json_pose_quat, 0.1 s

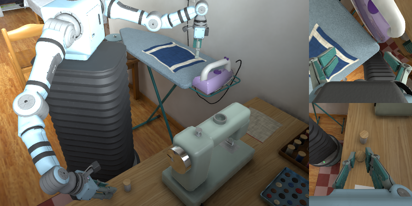R 266 -531 62, 41 46 -79, 75 -67 0, 26. L 552 212 262, 0 0 -100, 0 -100 0, 120. Camera 509 -993 819, -12 79 -60, 99 15 0
{"right": {"position": [0.266, -0.531, 0.062], "rotation": [0.132, -0.863, -0.387, -0.298], "gripper": 0.026}, "left": {"position": [0.552, 0.212, 0.262], "rotation": [0.000, 1.000, 0.000, 0.000], "gripper": 0.120}}

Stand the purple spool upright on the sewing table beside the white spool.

{"right": {"position": [0.268, -0.532, 0.048], "rotation": [0.131, -0.863, -0.386, -0.297], "gripper": 0.020}}
